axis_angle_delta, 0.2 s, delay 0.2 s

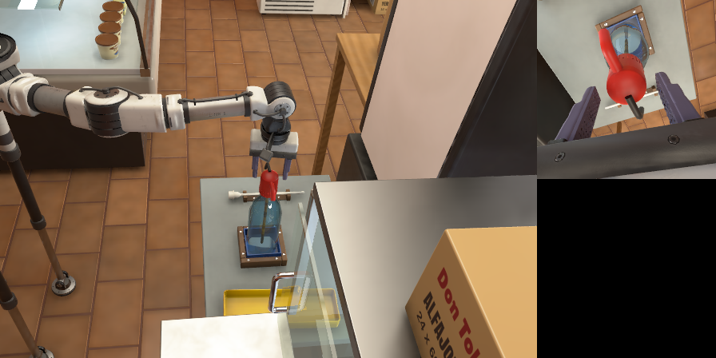R 909 -142 315, 0 0 -100, -100 4 0, 64. Camera 810 -1041 1196, 8 70 -71, 100 -2 8

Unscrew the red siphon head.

position: 0.0 0.1 2.6; rotation: 0.00 0.01 -1.00 53.5
